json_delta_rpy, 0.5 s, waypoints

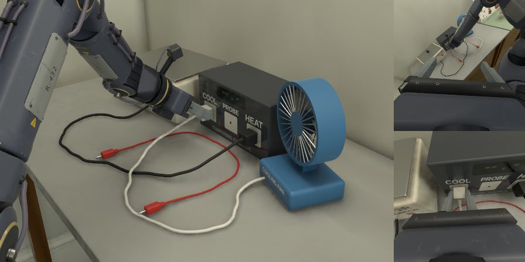R 683 -90 886, 75 -27 -60, -34 -94 0, 27. L 287 233 1211, 51 -73 -46, -86 -38 -34, 110. Camera -118 -667 1347, 71 53 -46, 58 -82 -4

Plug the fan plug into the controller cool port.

{"right": {"position": {"x": 0.2, "y": 0.0, "z": 0.6}, "rotation": {"roll": -0.2, "pitch": -0.6, "yaw": 0.1}, "grip": 0.00}, "left": {"position": {"x": 2.5, "y": -0.2, "z": -0.6}}}
